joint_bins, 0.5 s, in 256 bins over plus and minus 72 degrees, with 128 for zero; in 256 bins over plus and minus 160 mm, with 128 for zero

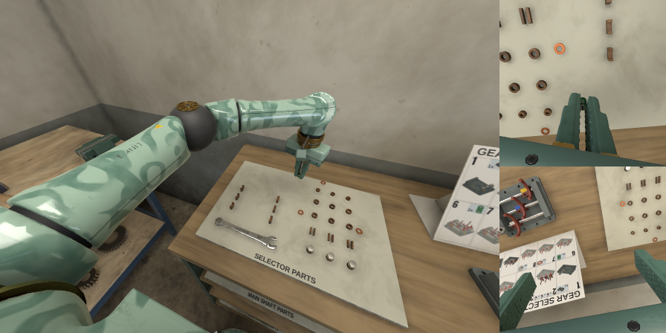R joints 142 31 -119 44 -128 156 122, 516 -368 481, 0 0 -100, 0 100 0, 110. L joints 97 5 -93 61 126 -107 69, 558 20 150, 0 0 -100, 34 94 0, 8. Torso joints 360. Base. Camera 137 30 525, 70 27 -66, 36 -93 0

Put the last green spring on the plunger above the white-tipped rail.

128 128 128 128 128 128 128 255 128 128 128 128 128 128 128 0 128 129 96 126
